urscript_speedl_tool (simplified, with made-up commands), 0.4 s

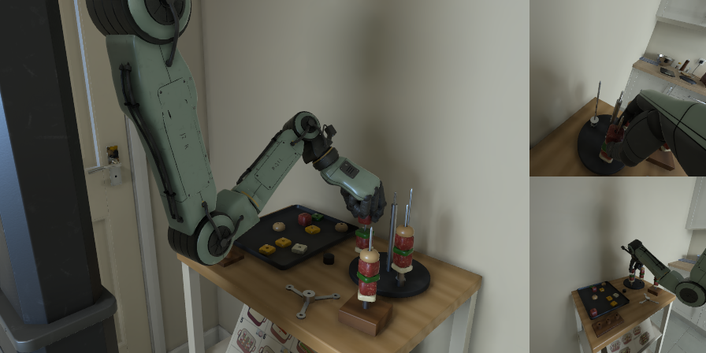R 237 424 975, 22 94 27, 78 0 -63, 14, tips 20 33 148, 20 80 150, 8 54 76, -14 52 67. Base. Camera 584, 0 32 95, 100 1 0

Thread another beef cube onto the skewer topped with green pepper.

speedl(in_tool([-0.017, 0.001, 0.043, -0.07, 0.00, 0.19]), a=5)
rq_move(254)
set_thumb([0.000, 0.000, 0.000])
set_index([0.000, 0.000, 0.000])
set_middle([0.000, 0.000, 0.000])
set_ring([0.000, 0.000, 0.000])
set_base([0.000, 0.000, 0.000])
